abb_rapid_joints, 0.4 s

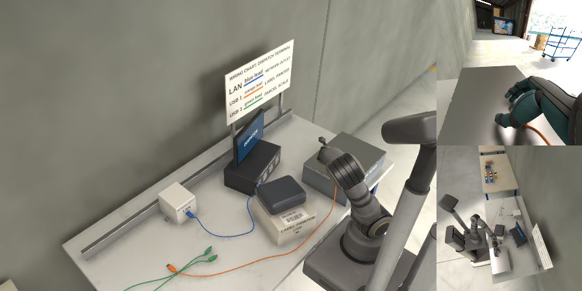R joints 112 -29 83 139 -37 28 150, 328 -260 132, 46 -39 -80, -65 -76 0, 36, tips 13 15 104, 18 64 105, 3 64 105. Torso joints 554. Base. Camera -198 894 1219, 57 -52 -64, -70 -71 -4
MoveAbsJ [111.7,-29.2,83.0,138.8,-37.1,27.8,149.8], vmax, fine, tool0;
g_MoveTo 35.9;
Set_thumb [12.9,15.2,104.1];
Set_index [17.5,63.5,105.4];
Set_middle [3.4,63.9,105.2];
Set_torso [553.8];
Set_base [0.0,0.0,0.0];

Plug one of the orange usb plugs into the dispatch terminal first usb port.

MoveAbsJ [102.1,-27.2,72.2,136.8,-35.6,33.0,143.7], vmax, fine, tool0;
g_MoveTo 35.8;
Set_thumb [12.1,15.8,104.2];
Set_index [17.9,63.2,105.2];
Set_middle [3.3,64.6,105.1];
